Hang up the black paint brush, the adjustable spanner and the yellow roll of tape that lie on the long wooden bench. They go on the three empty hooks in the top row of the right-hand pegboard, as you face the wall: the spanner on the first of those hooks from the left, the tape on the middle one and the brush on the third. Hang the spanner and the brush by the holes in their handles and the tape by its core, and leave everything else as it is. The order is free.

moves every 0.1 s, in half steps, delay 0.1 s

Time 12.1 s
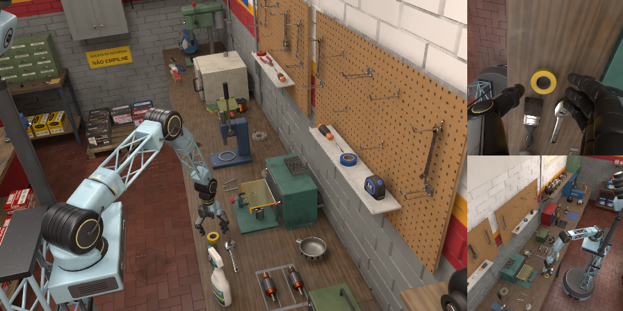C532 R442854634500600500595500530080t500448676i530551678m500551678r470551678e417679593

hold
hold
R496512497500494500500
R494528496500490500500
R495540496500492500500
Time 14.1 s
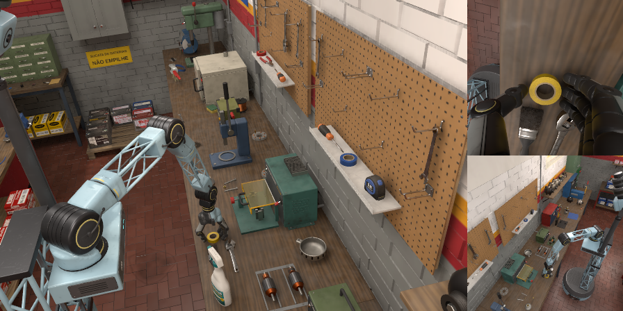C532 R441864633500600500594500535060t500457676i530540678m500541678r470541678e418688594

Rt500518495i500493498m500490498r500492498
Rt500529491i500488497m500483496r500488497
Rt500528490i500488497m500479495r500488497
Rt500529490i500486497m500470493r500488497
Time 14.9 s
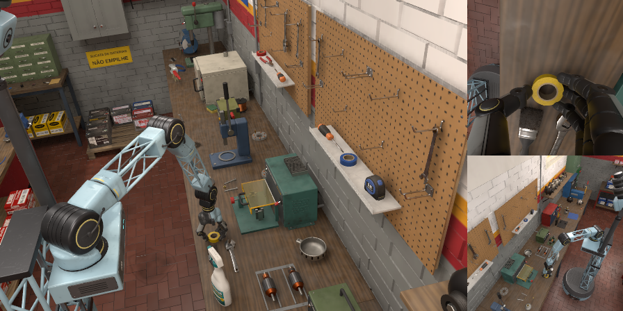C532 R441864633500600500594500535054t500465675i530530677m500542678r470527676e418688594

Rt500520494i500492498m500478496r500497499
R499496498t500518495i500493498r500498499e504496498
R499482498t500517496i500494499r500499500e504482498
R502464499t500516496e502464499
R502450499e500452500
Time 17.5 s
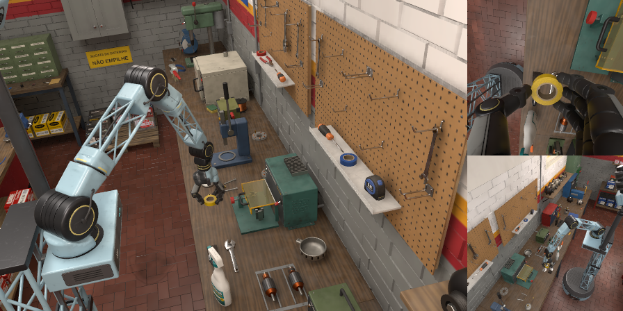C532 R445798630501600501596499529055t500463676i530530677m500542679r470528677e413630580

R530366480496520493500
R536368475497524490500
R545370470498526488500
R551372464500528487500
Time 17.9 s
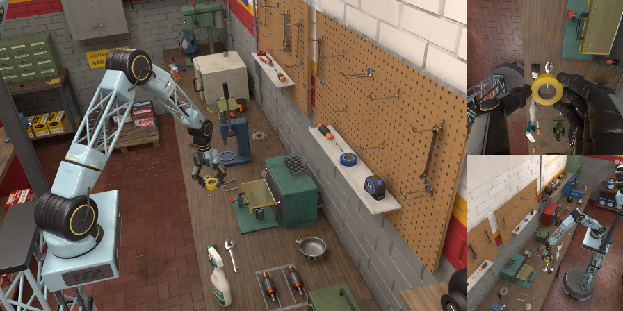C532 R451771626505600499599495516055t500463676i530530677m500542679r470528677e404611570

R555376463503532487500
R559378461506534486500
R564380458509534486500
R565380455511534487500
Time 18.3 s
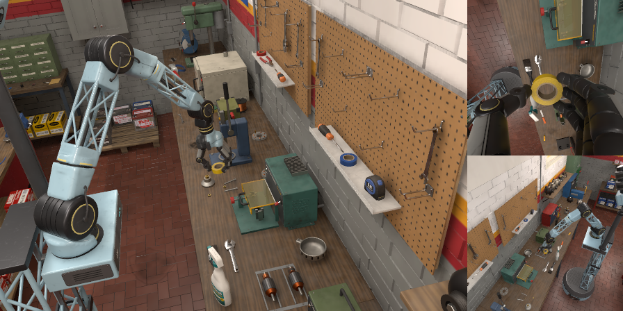C532 R462746619514599500599486495055t500463676i530530677m500542679r470528677e395597559

R568382454514534488500
R569384455515532490500
R571384454517532489500
R571384454520532490500
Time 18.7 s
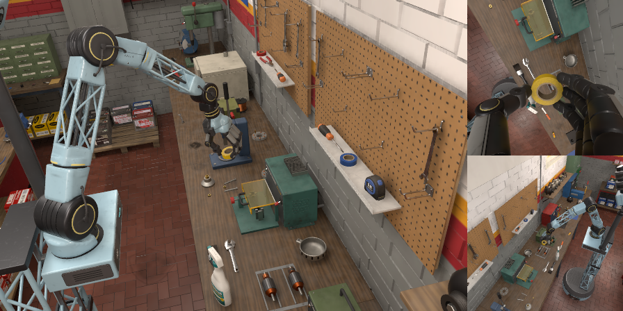C532 R476722609522597506593480470055t500463676i530530677m500542679r470528677e389586545

R567386452520530492500
R567386452520530492500
R565384451520530492500
R562384450521530489500
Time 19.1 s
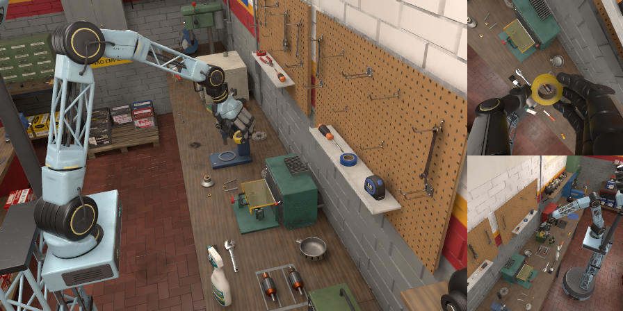C532 R490698600530594514583481448055t500463676i530530677m500542679r470528677e386579531

R558384450523532488500
R558386447524534485500
R557388446523534484500
R557390446521534480500
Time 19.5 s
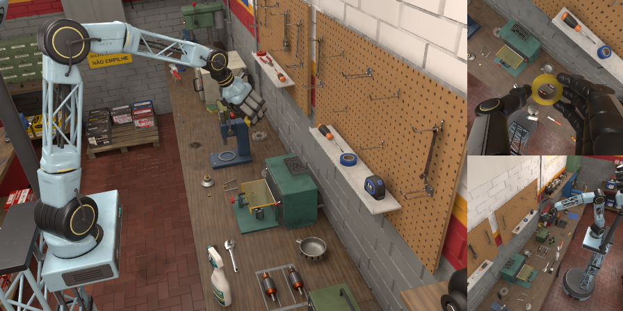C532 R502675590541589521568485428055t500463676i530530677m500542679r470528677e381573519

R557392446523536479500
R561396444524536476500
R569402442524534476500
R577410444521530476500
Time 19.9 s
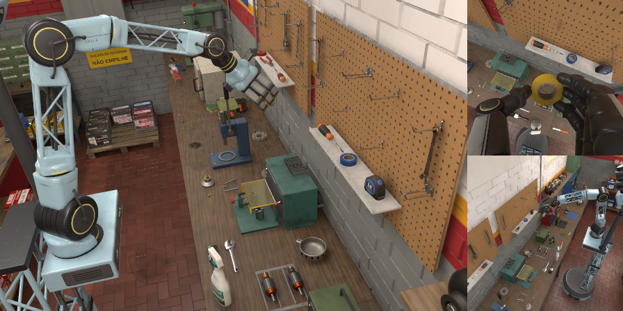C532 R514653579558578522546491412055t500463676i530530677m500542679r470528677e376570510

R590420447518528475500
R601436452515524477500
R606454461512520480500
R602472470508514485500
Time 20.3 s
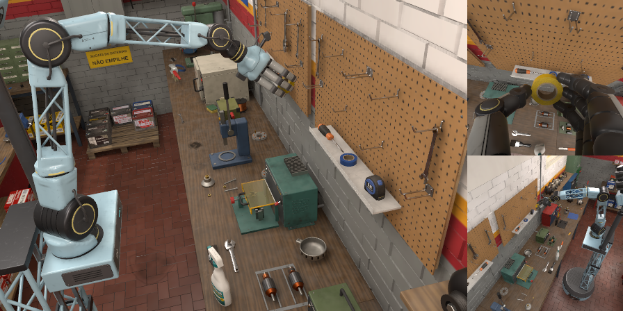C532 R532636568574565519527498404055t500463676i530530677m500542679r470528677e376570509

R587484480503508489500
R568490488503504492500i500496499r500499500
R546494492
R525498496
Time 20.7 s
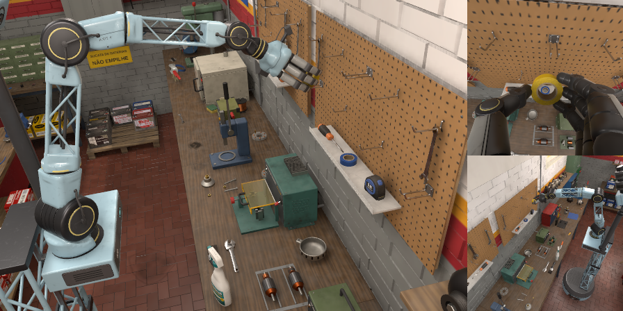C532 R550631563579558516520500402055t500463676i530530677m500542679r470528677e386574517

R511500499
hold
R500500500
hold
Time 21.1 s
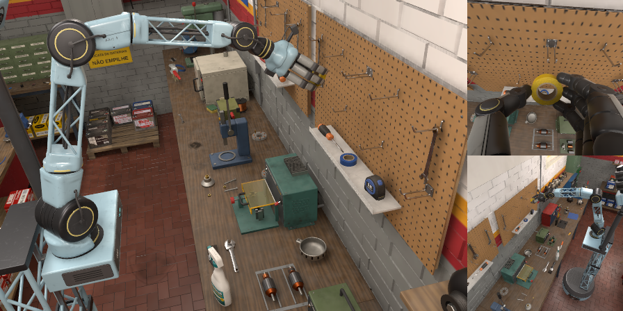C532 R553631562580558516520500402055t500463676i530530677m500542679r470528677e388575518

hold
R518498500
R538494500
R557490502
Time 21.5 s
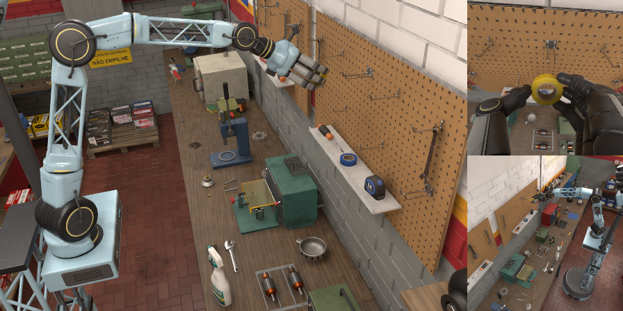C532 R555630562580557516520500402055t500463676i530530677m500542679r470528677e389575518

R564490501
R559488501502502499500
R550488501
R541490501
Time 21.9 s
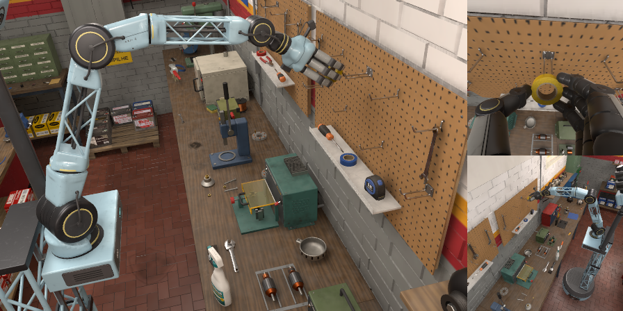C532 R567628563580558516519500402055t500463676i530530677m500542679r470528677e399579522

R532496501
R523506502
R515516499
R510522502502500495500t500512498
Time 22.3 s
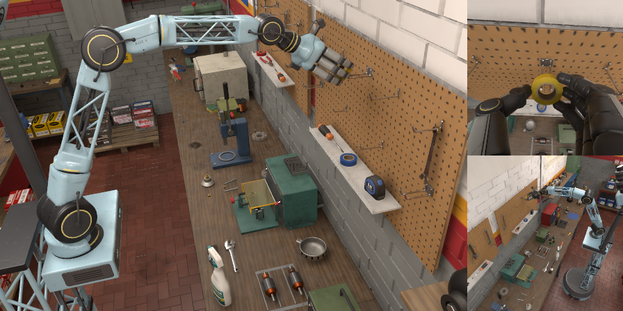C532 R574628563580558516519500402055t500463676i530530677m500542679r470528677e406583524

R510522502502500490500
R511524503504498482500
R511524503505500475500
R512520501506500468500
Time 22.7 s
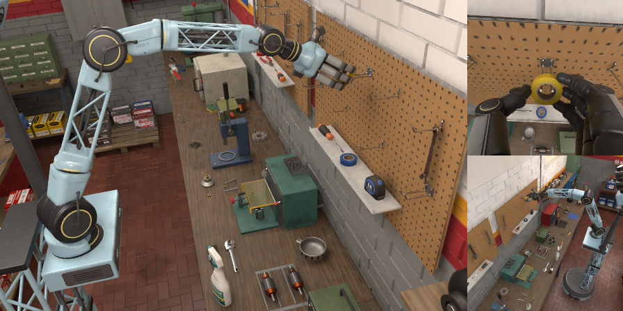C532 R576633564585550517520500402055t500463676i530529677m500541678r470527677e406583524

R511516503508500462500
R514514502508500460500
R515516503508500460500t500512498i500498499m500483497r500501500
R517516502508500462500
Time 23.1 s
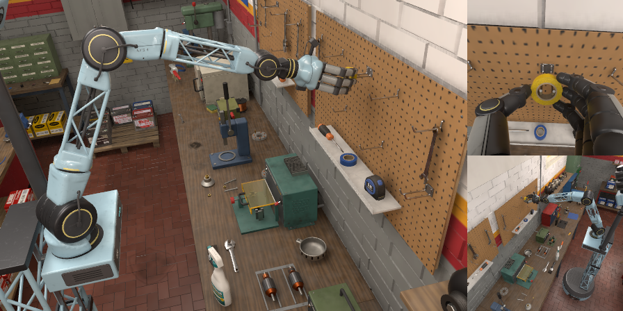C532 R579635564595526519520500402055t500463676i530529677m500541678r470527677e405584527

R515516503507500465500
R514514502507500470500t500511498
R512514501506500477500
R508508498504500487500
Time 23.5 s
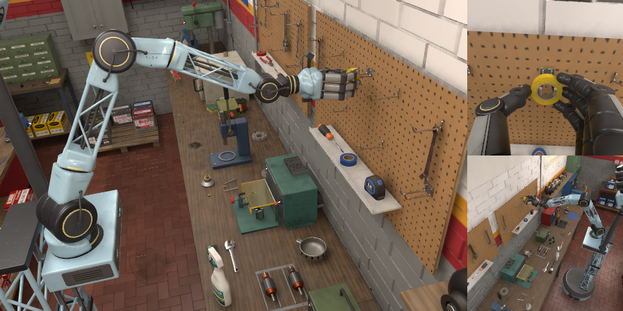C532 R582638565598504520520500402055t500463676i530529676m500541678r470528677e409588532

hold
hold
hold
hold
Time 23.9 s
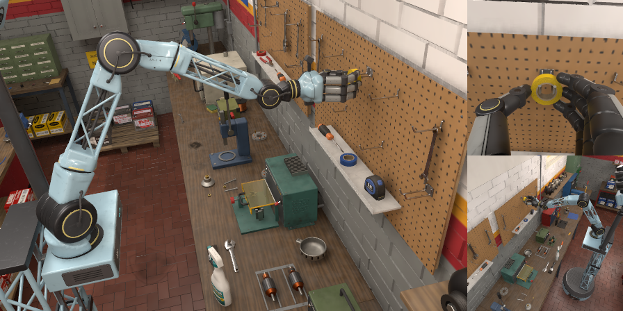C532 R583638565598500520520500402055t500462676i530529676m500541678r470528677e412589533

Rt500509498i500499500m500487498
R500500500t500503500m500496500
Rt500499500i500501500m500501500
Rr500501500
Rt500499500i500501500r500502500
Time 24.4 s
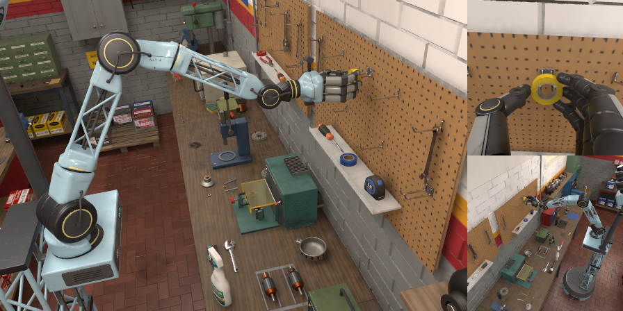C532 R583638565598500520520500402057t500462677i530530677m500542679r470528677e412589533

Rt500499500i500501500m500501500r500502500
Rt500497500i500503500m500503500r500504500
Rt500493499i500509500m500506499r500509500
Rt500491499i500513501m500508499r500514501
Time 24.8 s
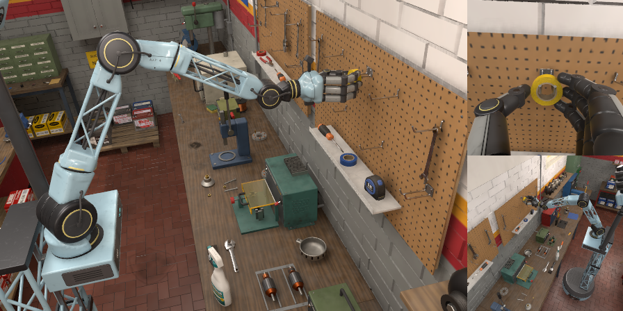C532 R583638565598500520520500402060t500460677i530532677m500544679r470531677e412589533

Rt500490500i500514501m500509500r500515501
Rt500494500i500510501m500506500
Rm500502500
R497500499m500499500
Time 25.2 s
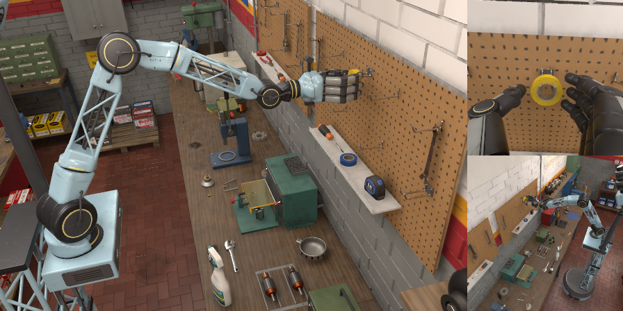C532 R583638565598500520520500402080t500450676i530546678m500553678r470546678e412589533

R482500496m500498500
R464500491m500497500r500501500
R439498486m500497500
R420498485m500497500
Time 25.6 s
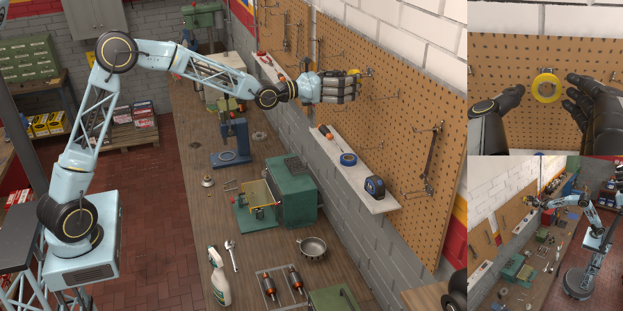C532 R580639564598500520520500402079t500449676i530548678m500552678r470548678e409588532

R406498483
R400498480
R403498478
R413498480
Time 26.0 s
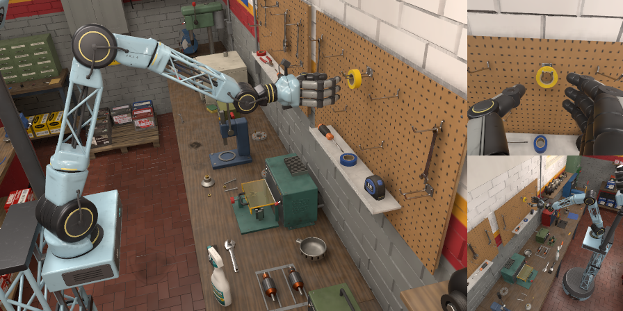C532 R562638561598500520520500402077t500449676i530548678m500549678r470549678e397580525

R432500486
R452502491
R475502495e480492492
hold
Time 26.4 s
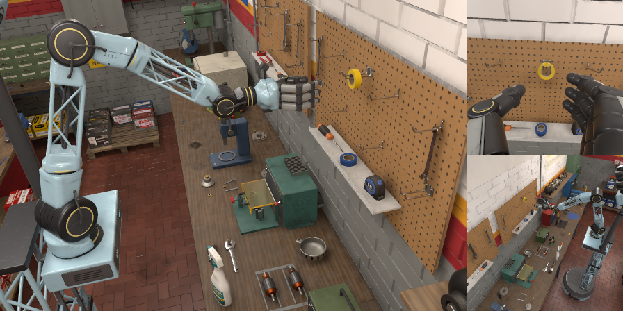C532 R547638558598500520520500402077t500449676i530548678m500549678r470549678e387574517

hold
hold
hold
Rt500497500i500505501m500502500r500505501
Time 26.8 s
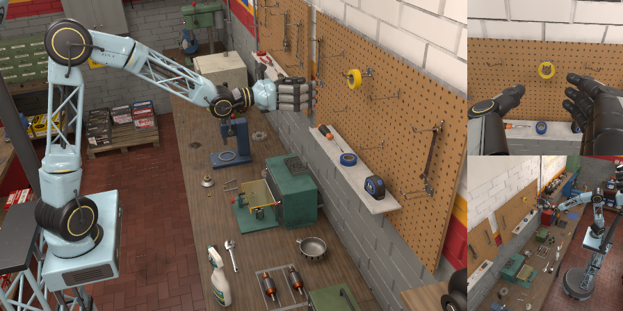C532 R546639558598500520520501402077t500449676i530548678m500549678r470549678e386574517

Rt500487503i500518501m500512502r500518501
Rt500477504i500549495m500526503r500548495
Rt500467501i500561485m500531501r500560485
Rt500472498i500547482m500528497r500547482
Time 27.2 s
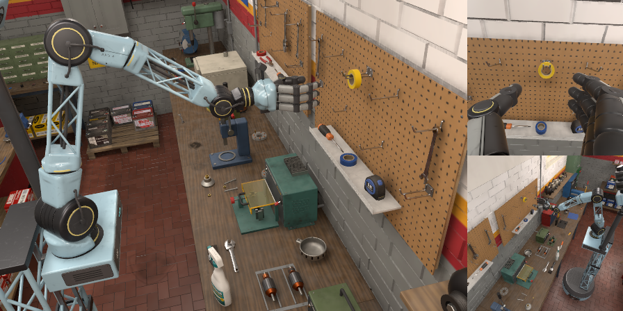C532 R546638558598500520520500402102t500438679i530571680m500563681r470571679e386574517

Ri500522488r500524487
Rt500489497i500513490r500511493
Rt500495498i500509493r500507495
Rr500505495
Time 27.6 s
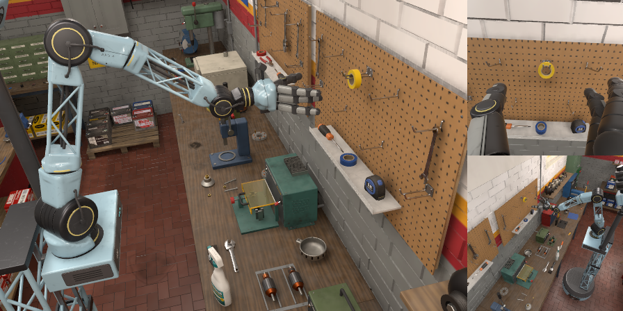C532 R546638558598500520520500402152t500410677i530619662m500590678r470619661e386574517

R495508503503500505500t500503499m500496500
R487526509507500514500t500506499m500493500
R477546516511498526500t500508500m500490500
R471562522516498535500t500509500m500490500
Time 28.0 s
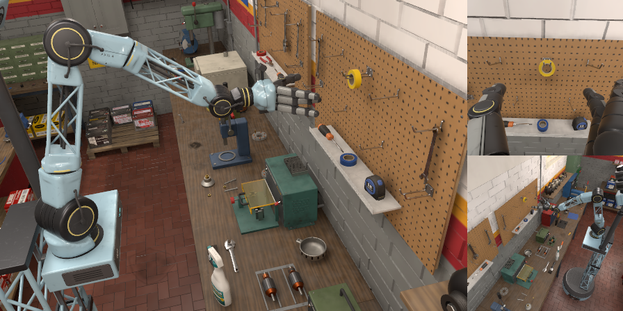C532 R545641558598504520520504402150t500412676i530625657m500586678r470619662e385574517

R466574526519500542500t500510500m500490500
R461586529519502546500t500508500m500490500
R457592534516504548500t500507500m500490500
R456596532513504547500t500506500m500490500
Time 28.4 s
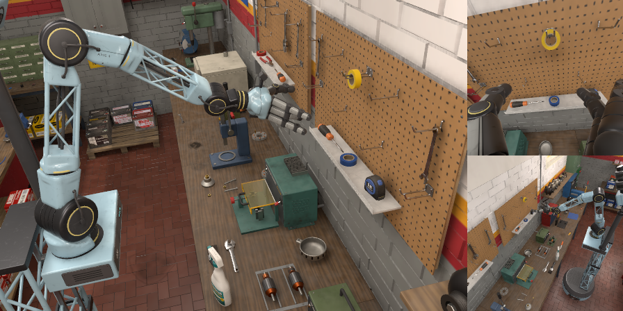C532 R538656563594527522517521404126t500423676i530625657m500572678r470619662e384573515

R456600532509504543500t500507499m500489500
R455602530502506539500t500507499m500489500
R450602530498506535500t500508500m500489500
R444602531495504530500t500508500m500489500
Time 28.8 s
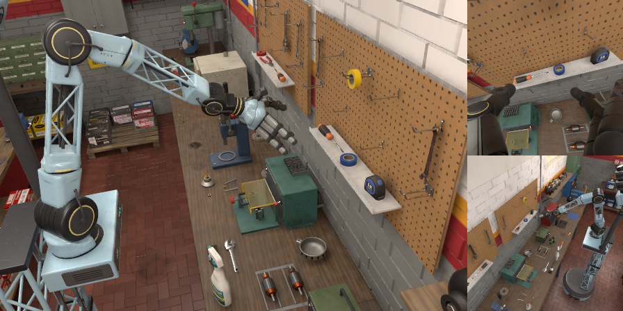C532 R529677570583551522505531405105t500431676i530625657m500559678r470619662e384574521

R439606527492504524500t500509500m500489497
R437608521488506520500t500509500m500489492
R431612522487506518500t500509500m500489487
R422614527486506516500t500509500m500490486
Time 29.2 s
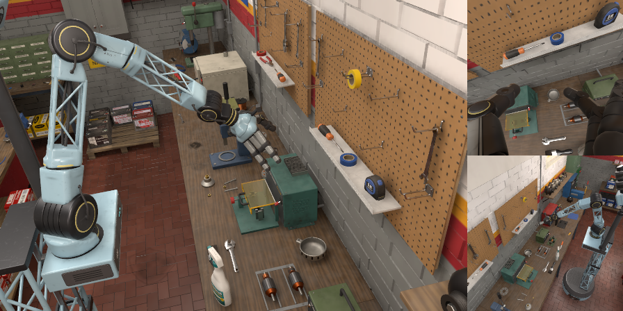C532 R517698575573566517497528404081t500440676i530625657m500544675r470619662e380580538

R416612525486508516500t500509499m500490490e442568627
R419604522487512518500t500510495m500491495e429580629
R419598522489514519500t500511490m500497499e424588623
R419596522492518520500t500511486m500497500e422596615
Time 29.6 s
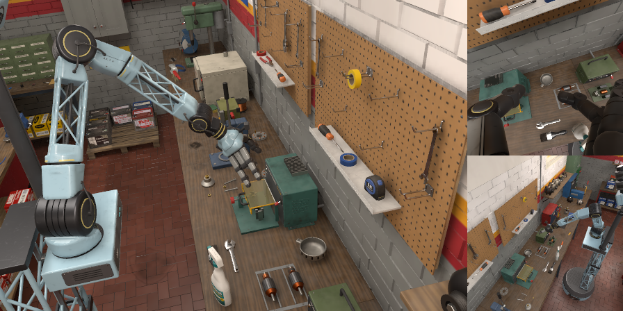C532 R501720581566575507489519402056t500451675i530625657m500531661r470619662e369592561

R419592522496522522500t500510486m500498500e425598604
R420592519498526523500t500509491e431604594
R420594519501532524500t500506497m500498499e441602582
R416602521503540528500t500501504i500498502m500490496r500504497e454604573
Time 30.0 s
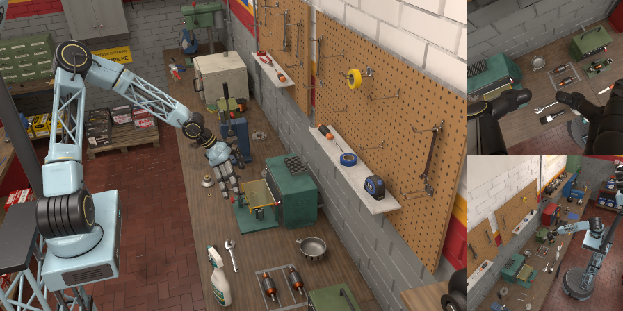C532 R484739585554584496472513405039t500466658i530625657m500528660r470619662e354611582

R414610522505548531500t500495503i500500499m500500499r500506495e471604567
R418618520507554530500t500499499m500503501e488604560
R424620519508558529500t500503497i500501499m500505502e507598553
R431624515507562526500t500502498i500503497e524594546
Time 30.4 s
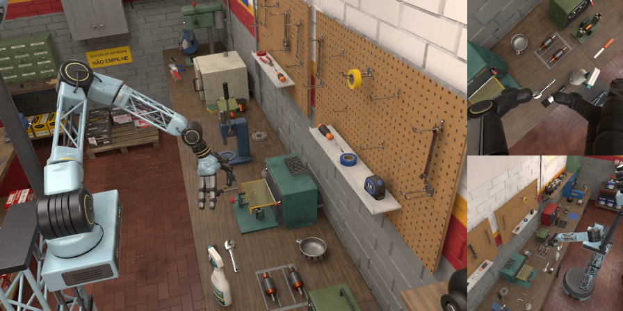C532 R467761590535593485442508419037t500465660i530621660m500526659r470624658e347633596

R439628509506564524500t500503499e534592541
R450632503505560518500t500503500i500505496
R459634499505554511500i500503497
R468634494505546506500i500504497e538584525
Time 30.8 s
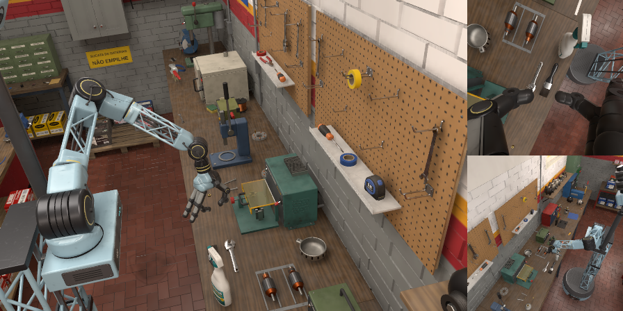C532 R453787592512597478413500452035t500469658i530621660m500528660r470625657e350653605

R475634490506536504500e542584521
R484634486504524503500e545586517
R489634483503514501500e539588514
R494636480e537590510
